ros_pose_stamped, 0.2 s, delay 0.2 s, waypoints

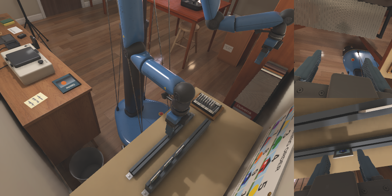R 435 -280 85, 0 1 -100, 0 -100 -1, 62. L 528 366 206, 0 0 -100, 0 -100 0, 94. Base. Camera 626 -699 739, -44 52 -73, 72 69 5
right_pose: {position: {x: 0.4348, y: -0.2802, z: 0.0852}, orientation: {x: -1.000, y: -0.001, z: 0.001, w: 0.003}}
right_gripper: {position: 0.0622}
left_pose: {position: {x: 0.5283, y: 0.3662, z: 0.2055}, orientation: {x: 1.000, y: 0.000, z: 0.000, w: 0.000}}
left_gripper: {position: 0.0940}
base: {forward: 0.0000, left: 0.0000, turn_left: 0.000}

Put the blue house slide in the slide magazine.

right_pose: {position: {x: 0.4363, y: -0.2797, z: 0.0791}, orientation: {x: -1.000, y: -0.001, z: 0.003, w: 0.003}}
left_pose: {position: {x: 0.5282, y: 0.3664, z: 0.2057}, orientation: {x: 1.000, y: 0.000, z: 0.000, w: 0.000}}
base: {forward: 0.0002, left: -0.0003, turn_left: 0.001}
